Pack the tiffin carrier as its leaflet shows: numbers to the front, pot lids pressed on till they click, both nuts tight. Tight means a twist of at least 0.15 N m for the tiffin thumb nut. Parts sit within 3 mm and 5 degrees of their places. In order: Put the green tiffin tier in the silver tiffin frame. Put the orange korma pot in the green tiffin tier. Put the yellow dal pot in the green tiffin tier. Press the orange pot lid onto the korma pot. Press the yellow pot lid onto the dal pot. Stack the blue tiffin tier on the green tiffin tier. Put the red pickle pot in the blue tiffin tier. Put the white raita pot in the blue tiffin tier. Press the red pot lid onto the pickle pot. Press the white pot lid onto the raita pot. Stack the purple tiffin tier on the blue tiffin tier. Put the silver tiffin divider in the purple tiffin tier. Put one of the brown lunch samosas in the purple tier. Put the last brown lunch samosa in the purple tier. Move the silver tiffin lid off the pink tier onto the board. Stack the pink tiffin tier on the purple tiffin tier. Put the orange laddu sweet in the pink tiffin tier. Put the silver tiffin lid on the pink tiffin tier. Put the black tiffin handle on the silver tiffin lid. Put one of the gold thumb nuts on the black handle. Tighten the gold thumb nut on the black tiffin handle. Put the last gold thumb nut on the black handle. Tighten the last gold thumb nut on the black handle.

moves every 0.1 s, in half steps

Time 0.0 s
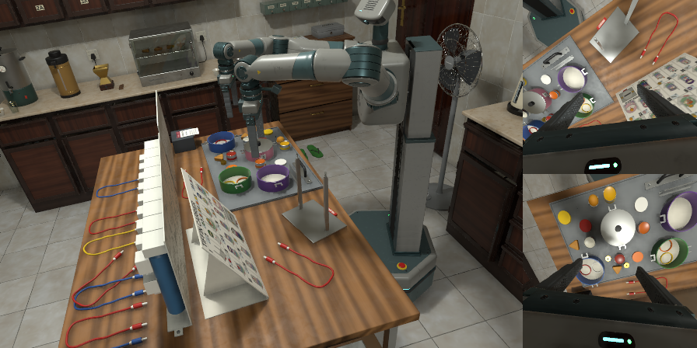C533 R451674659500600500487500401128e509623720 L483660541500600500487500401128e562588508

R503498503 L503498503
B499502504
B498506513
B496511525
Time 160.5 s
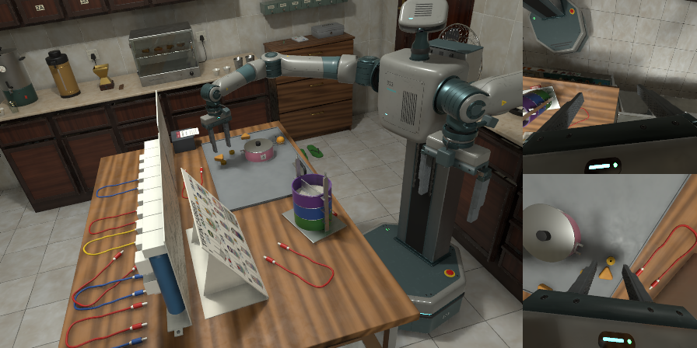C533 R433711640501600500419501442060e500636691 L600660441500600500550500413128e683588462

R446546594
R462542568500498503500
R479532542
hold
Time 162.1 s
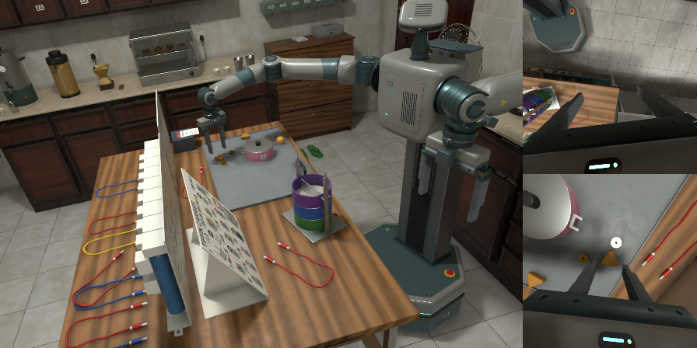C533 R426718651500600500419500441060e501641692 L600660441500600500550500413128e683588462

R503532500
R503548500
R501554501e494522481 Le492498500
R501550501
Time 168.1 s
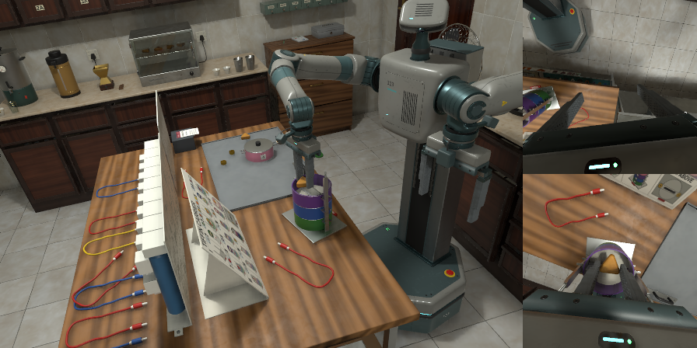C533 R519689521500600500449500586047e512612606 L600660441500600500550500413128e683588463

R501510501
R501522501
R501540501
R501550501
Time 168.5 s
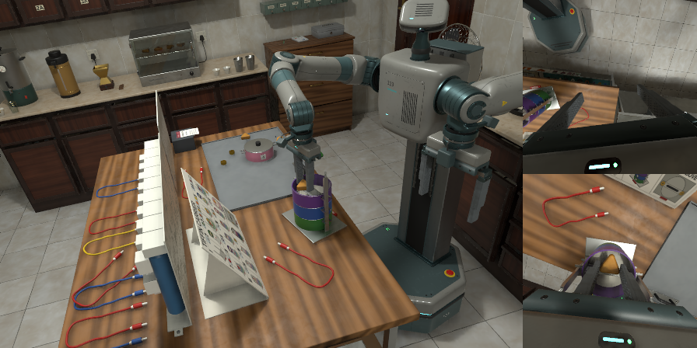C533 R519693521500600500449500586047e512614606 L600660441500600500550500413128e682588463

R503556503
R501554504
R501544504
R500534503
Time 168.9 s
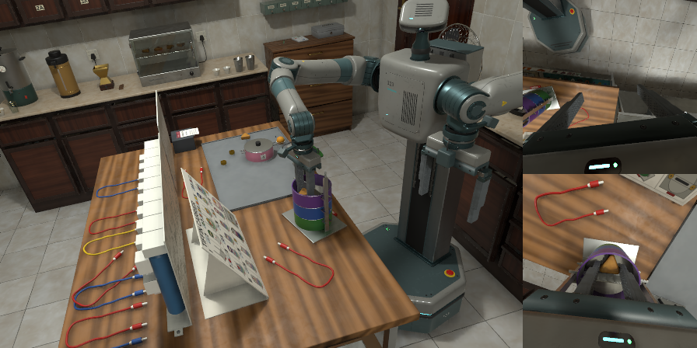C533 R519700521500600500449500586047e511618605 L600660441500600500550500413128e682588463

R500520503
hold
hold
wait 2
R501498504500498500513
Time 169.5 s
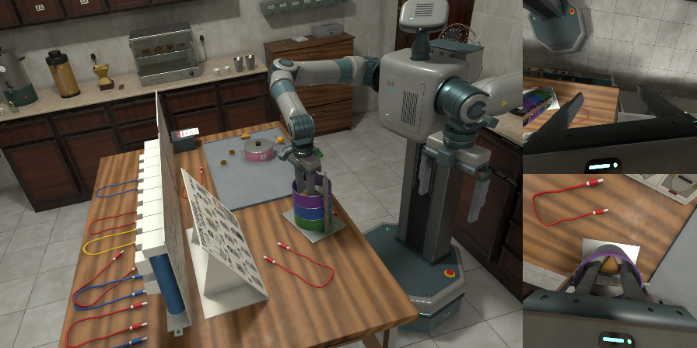C533 R519703521500600500449500586047e510620605 L600660441500600500550500413128e683588463

hold
hold
hold
R501482501
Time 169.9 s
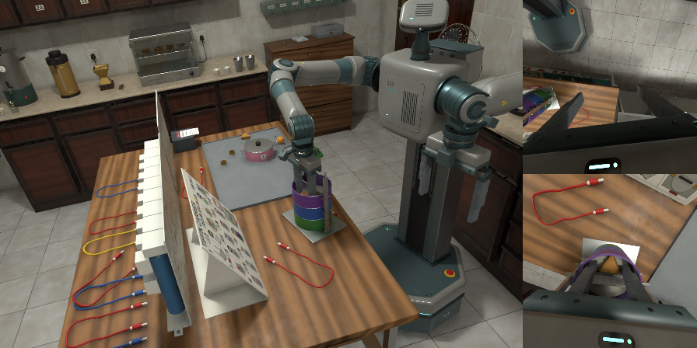C533 R519703521500600500449500586060e510620605 L600660441500600500550500413128e683588463

R501456501
R514426509e511452506
R536406524e511436517
R565414543
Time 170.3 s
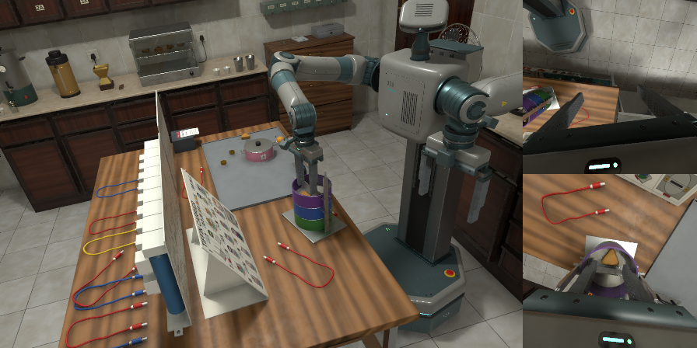C533 R522692523500600500449500586060e511614606 L600660441500600500550500413128e683588463

R591440563
R589468587500496500500
R562486611500490500500
R521494628501484499500
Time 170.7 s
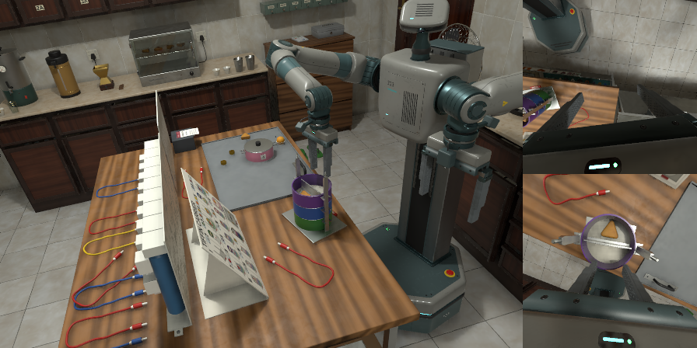C533 R534687536499600499446500584060e510605615 L600660441500600500550500413128e682588463

R482498637501478499500
R457500639501476499500
R443500638501474499500
R437500638501474499500e469516640
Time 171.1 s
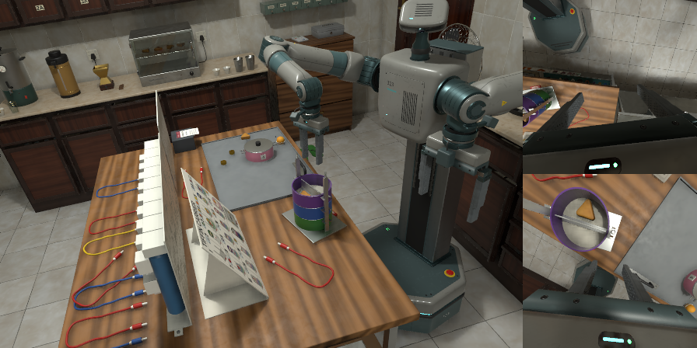C533 R527687557500600499435500576060e503605635 L600660441500600500550500413128e682588463

R436500636501474499500e476518642
R436500636501474499500e485520642
R436500636501474499500e492526644
R436506636500474500500e500528644
